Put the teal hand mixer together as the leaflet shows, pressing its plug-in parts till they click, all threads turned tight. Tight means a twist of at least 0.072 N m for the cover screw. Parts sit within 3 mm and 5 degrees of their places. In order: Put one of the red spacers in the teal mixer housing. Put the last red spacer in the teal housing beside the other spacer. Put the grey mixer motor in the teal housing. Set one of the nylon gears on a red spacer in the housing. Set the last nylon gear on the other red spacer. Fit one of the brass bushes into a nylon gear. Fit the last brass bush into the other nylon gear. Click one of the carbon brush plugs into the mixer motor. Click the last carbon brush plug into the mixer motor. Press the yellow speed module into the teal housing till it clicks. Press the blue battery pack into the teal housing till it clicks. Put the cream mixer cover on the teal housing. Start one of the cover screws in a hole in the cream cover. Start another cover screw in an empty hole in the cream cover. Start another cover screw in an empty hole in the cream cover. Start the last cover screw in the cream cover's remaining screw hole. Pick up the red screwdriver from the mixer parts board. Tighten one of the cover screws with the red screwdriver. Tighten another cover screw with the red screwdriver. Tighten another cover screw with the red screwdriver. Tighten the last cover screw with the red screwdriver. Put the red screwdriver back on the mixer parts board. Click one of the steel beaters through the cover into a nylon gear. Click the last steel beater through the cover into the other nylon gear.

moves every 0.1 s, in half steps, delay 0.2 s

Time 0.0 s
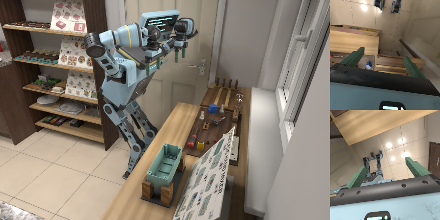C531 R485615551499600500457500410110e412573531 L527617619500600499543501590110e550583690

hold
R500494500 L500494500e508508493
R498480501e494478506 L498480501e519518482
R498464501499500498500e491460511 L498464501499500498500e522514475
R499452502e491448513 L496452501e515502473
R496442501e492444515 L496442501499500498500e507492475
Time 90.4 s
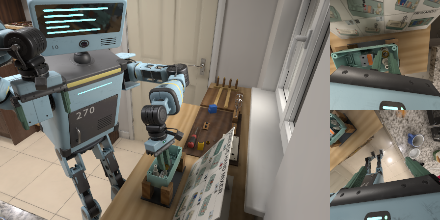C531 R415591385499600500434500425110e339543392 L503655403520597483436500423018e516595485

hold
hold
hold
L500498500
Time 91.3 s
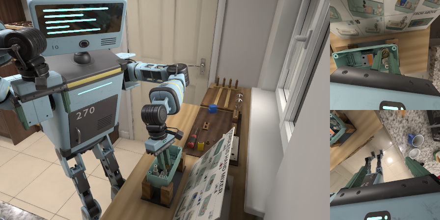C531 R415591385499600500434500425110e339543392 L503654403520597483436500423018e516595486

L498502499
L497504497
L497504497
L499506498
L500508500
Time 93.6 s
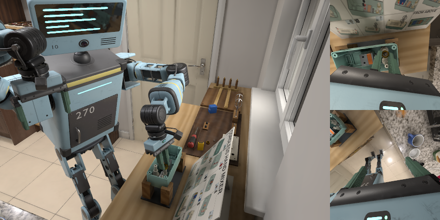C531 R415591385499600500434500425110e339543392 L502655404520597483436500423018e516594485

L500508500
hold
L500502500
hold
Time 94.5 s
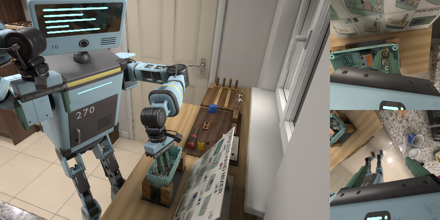C531 R415591385499600500434500425110e339543392 L502658404520597483436500423018e516595485

L500516500
hold
hold
hold
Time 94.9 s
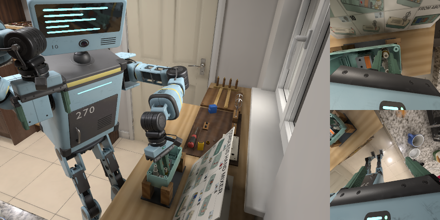C531 R415591385499600500434500425110e339543392 L502662403520596483436500423018e516598485

L498504501502500499510
L498502501500500500505
hold
hold
hold
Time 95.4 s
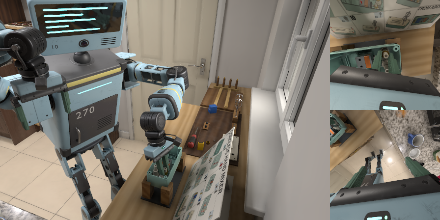C531 R415591385499600500434500425110e339543392 L502662403520596483436500423018e516598485

hold
hold
hold
L500490500
L502474499
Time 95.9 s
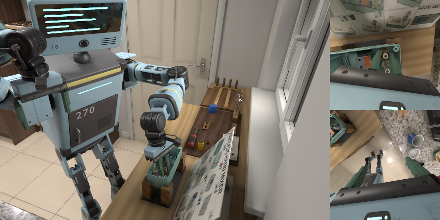C531 R415591385499600500434500425110e339543392 L502662403520596483436500423023e516598485

L502456499
L500442500
L507446510502498501500
L522466531503494503500
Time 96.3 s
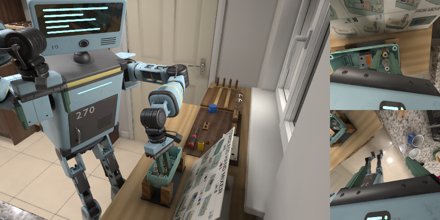C531 R415591385499600500434500425110e339543392 L502657403520596483436500423023e516595485

L540486555503492503514
L556496575504488505500
L564504587504486507500
L568508592504484507500e539502586
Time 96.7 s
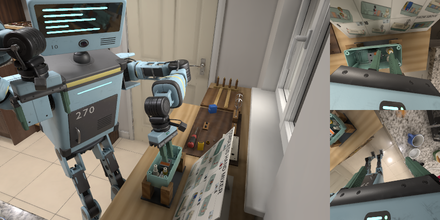C531 R415591385499600500434500425110e339543392 L506648410519597485439500421026e519591492

L567512595506484506500e531498589
L566514593506484506500
L568516592504484507500
L568524592504484507500
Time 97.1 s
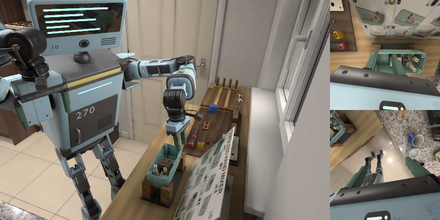C531 R415591385499600500434500425110e339543392 L521650430516598490448500415037e528592511

L568526592504484507500
L565528591504486507500
L563532589504486507500
L562538588504484507500
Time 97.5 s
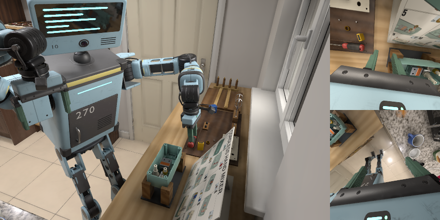C531 R415591385499600500434500425110e339543392 L534654448512599494457500409037e531595530

L562548586504484507500e496520562
L558554581502484506500e494518554
L553564572502484506500
L544574562502486508500
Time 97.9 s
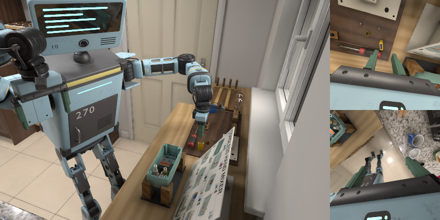C531 R415591385499600500434500425110e339543392 L549663470506600498469500405037e531600546

L531576545502488506500
L517562522501490504500
L506540506501494502500
hold
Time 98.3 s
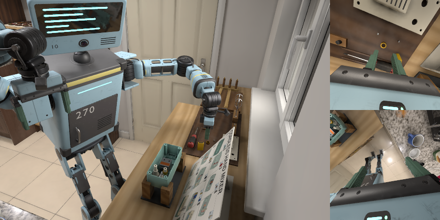C531 R415591385499600500434500425110e339543392 L559678483501600500480500402037e530606553

L498502501
hold
L500500500
L506506498
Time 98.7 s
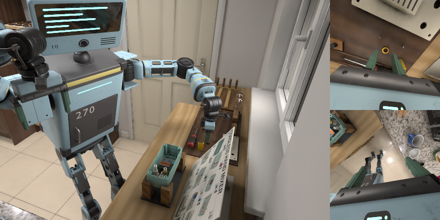C531 R415591385499600500434500425110e339543392 L559683484500600500483500402037e530608553

L511518496
L511528496
L508530500
L504524501
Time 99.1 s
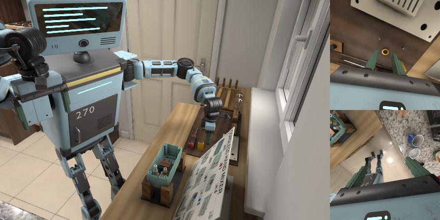C531 R415591385499600500434500425110e339543392 L560684484500600500483500402037e530609552

hold
hold
hold
L500504500502500499463
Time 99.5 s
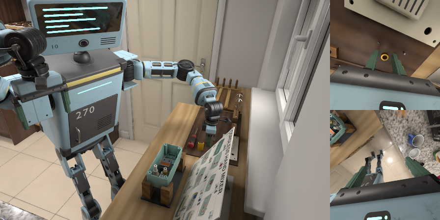C531 R415591385499600500434500425110e339543392 L562690484500600500483500402037e530611550

hold
hold
hold
hold
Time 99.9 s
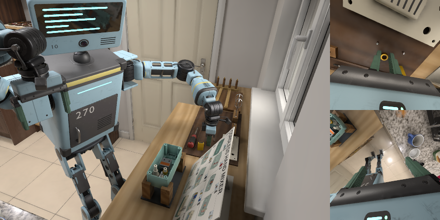C531 R415591385499600500434500425110e339543392 L562690483500600500483500402019e530611550

hold
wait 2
L501488502
L498470501501498502500
L490440488500496500500
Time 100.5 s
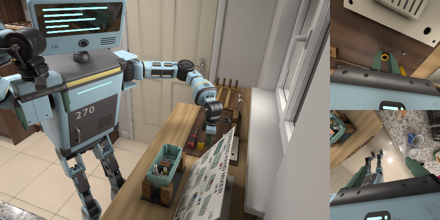C531 R415591385499600500434500425110e339543392 L562690483500600500483500402019e530611550

L478422475500496500500e501464498
L462416457500496500500
L449422442501496502500
L441432430501496502500
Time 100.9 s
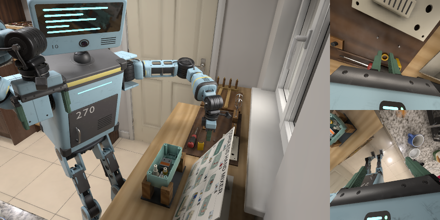C531 R415591385499600500434500425110e339543392 L559678481500600500485500401019e530606551

L436442428502496499500
L430450423500494500500
L429456419500494500500e500472431
L427462418500496500500e496472426
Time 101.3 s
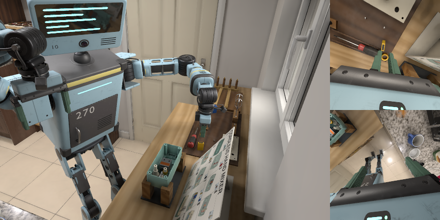C531 R415591385499600500434500425110e339543392 L549665469500600500488500401019e531600542

L427466418500496500500e492478421
L427470418500496500500e487480418
L426472416500494500500
L424474415498494501500
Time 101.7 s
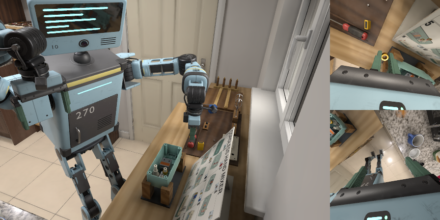C531 R415591385499600500434500425110e339543392 L531654449500600500492501400019e531595526

L424480417498496501500
L424482417500496500500
L424484415500496500500
L426488416498496501500
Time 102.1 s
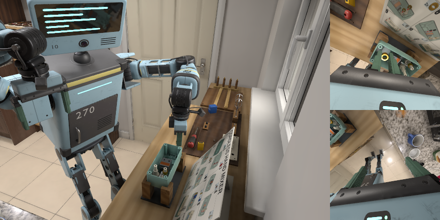C531 R415591385499600500434500425110e339543392 L515649430500600500496500400019e526592506

L430494423498496501500
L446500439500496500500
L462504457
L481504479498498501500
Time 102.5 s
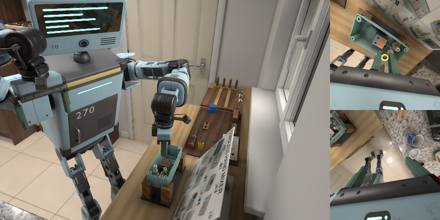C531 R415591385499600500434500425110e339543392 L499646412500600501499501400019e516591487

hold
hold
hold
L500516500
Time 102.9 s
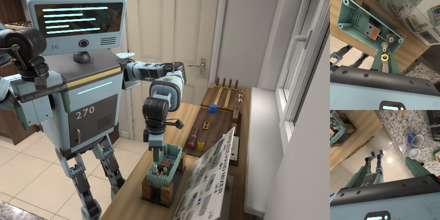C531 R415591385499600500434500425110e339543392 L494647406500600500501500400019e512591481

L501534502
L502542501499502498500e502512499
L502536501
L498522501500500500500
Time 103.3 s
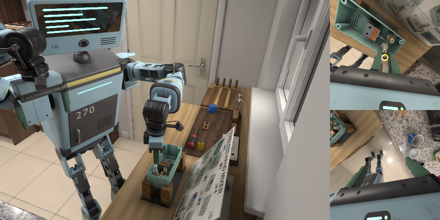C531 R415591385499600500434500425110e339543392 L494649406500600500501500400019e512593481

hold
hold
hold
L502502501
